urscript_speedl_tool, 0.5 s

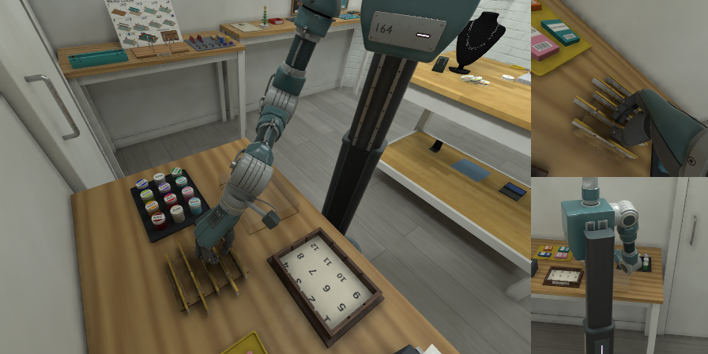R -92 544 300, 2 100 1, -82 2 -57, 12, tips 15 33 124, 24 60 125, 6 60 125, -10 40 66, -21 39 59. Base. Camera 586, 2 69 72, 100 -4 0

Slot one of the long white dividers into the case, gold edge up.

speedl(in_tool([0.000, 0.002, 0.013, 0.00, 0.00, 0.00]), a=5)
rq_move(244)
set_thumb([0.000, 0.010, 0.000])
set_index([0.000, -0.009, 0.000])
set_middle([0.000, -0.009, 0.000])
set_ring([0.000, 0.000, 0.000])
set_little([0.000, 0.000, 0.000])
set_base([0.000, 0.000, 0.000])
